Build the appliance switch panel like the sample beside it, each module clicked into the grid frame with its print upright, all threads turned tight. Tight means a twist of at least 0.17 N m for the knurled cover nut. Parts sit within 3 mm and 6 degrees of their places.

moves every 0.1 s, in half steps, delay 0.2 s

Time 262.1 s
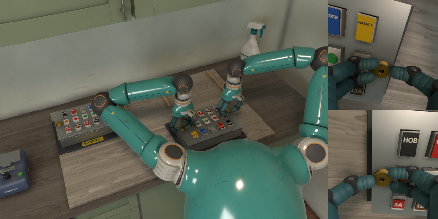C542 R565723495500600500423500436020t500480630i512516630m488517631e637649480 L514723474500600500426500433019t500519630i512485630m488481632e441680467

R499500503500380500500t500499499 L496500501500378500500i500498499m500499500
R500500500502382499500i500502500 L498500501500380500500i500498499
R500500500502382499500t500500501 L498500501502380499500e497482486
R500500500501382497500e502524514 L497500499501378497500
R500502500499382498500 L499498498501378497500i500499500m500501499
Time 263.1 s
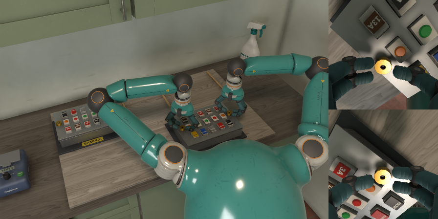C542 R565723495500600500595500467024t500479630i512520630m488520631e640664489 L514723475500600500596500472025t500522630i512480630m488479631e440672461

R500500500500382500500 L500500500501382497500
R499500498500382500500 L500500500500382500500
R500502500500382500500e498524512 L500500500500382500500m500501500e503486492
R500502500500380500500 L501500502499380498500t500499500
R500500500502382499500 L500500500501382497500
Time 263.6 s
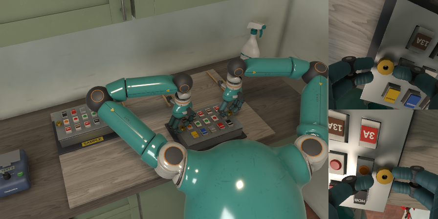C542 R565723495499600500571501570024t500479630i512520630m488520631e639672493 L514723474500600500568500573025t500522630i512480630m488479631e440669459

R500500500502382499500e496522510 L500500500500382500500e499486492
R500500500500382500500 L500500500500382500500
R500500500499380498500 L500500500499380498500
R500500500500380500500e493524509 L499500498499380498500e500488489
R500500500500382500500t500503499i500498500m500497499 L499500498499382498500t500498500i500502501m500503500
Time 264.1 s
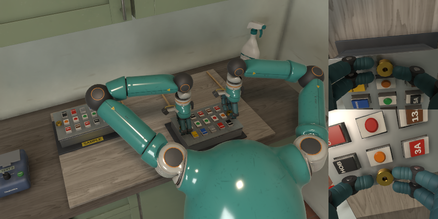C542 R565723495499600500468500595024t500479630i512520630m488520631e639678496 L514723474500600500464500593024t500521630i512480630m488480631e441665457

R501502497502382499500t500506499i500495500m500494499 L500502500502382499500t500495500i500504501m500505500
R500506500500384500500t500505500e495526509 L500504500500384500500i500505500m500505500
R500504500500422500500t500500499i500499500m500499500 L500504500500422500500t500499500i500502500m500501500
R500504500500468500500t500502498i500499499m500498499 L500502500500468500500t500499498i500501498m500502498
Rt500505497i500497498m500495498 Lt500496497i500503498m500505497
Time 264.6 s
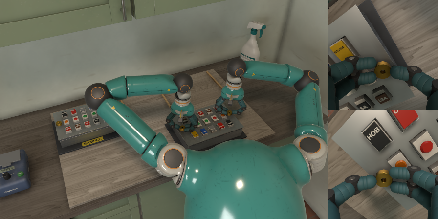C542 R565723495499600500401499514017t500482629i512516630m488517631e637686498 L514724474500600500400500509017t500518630i512484631m488483631e441662455

Rt500507497i500495497m500494497 Lt500493496i500505497m500507496
R499500498500504500500 L501500502500504500500
R497502499499542498500t500508497i500496499m500492497 L501500502500540500500t500492496i500505498m500509496
R498502501499588498500e502476495 L501500502500588500500e496506501
R498502501500614500500e513452484 L501500502500614500500m500510496
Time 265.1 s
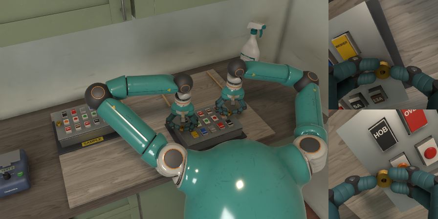C542 R565724495500600500403500523015t500483628i512514629m488517630e637686498 L513724474500600500402500518014t500517629i512488628m488483630e441663455

R500502500500620500500i500496498m500491496e512450482 L503500501500620500500i500502500
R500502500500620500500 L503500501500620500500
R500502500500620500500 L504502500501620502500m500509496
R502502499500620500500e506472489 L506502498501620502500t500492496m500508496e502508510
R502502499500620500500 L506502498498622501500i500499500m500507497
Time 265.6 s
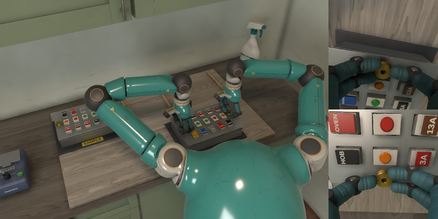C542 R565724495500600500464500593015t500483629i512514629m488517631e638677495 L513724475501600500459500591014t500518629i512490628m488484631e440665456

R502502499500620500500 L505502496498622501500t500493497
R504502499501620502500e504472488 L507502495499620503500t500494497m500506497e502508510
R503502497500618500500 L506502493499620503500e504504509
R503502497500614500500e501486493 L505502491499618503500
R502502495500614500500 L504502490499618503500
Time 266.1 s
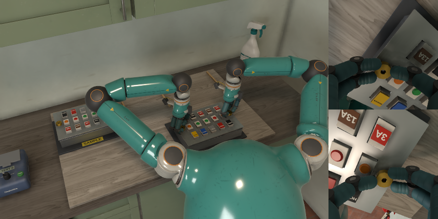C542 R564724496500600500568500573015t500483629i512514629m488517631e639670492 L513724476500600501564499577014t500518629i512489628m488484631e440668458

R502502495500618500500 L502502488499620503500
R501502493500618500500e500472485 L502502488499620503500e497512510
R501502493500620500500 L499502487499622503500e498510505
R501502493500618500500 L497502488499620503500e498510505
R499502492500618500500 L496502489499622503500
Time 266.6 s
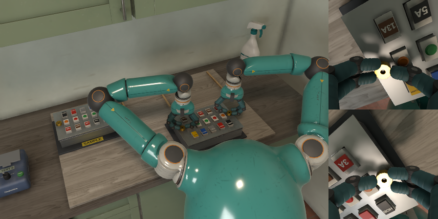C542 R565724496500600500596500473015t500483629i512514629m488517631e639664489 L514724476500600500598500479014t500518629i512489628m488484631e441671461

R499502492500618500500 L494502490501622502500
R497500493500620500500e494470481 L494502490501622502500e498516505
R497500493500620500500e494466479 L493502492499620503500e498514505
R495500493500618500500e492468480 L491502495499620503500t500493497i500503499m500509496e498516505
R494500496501618502500e490468480 L492502497501620502500e498518505
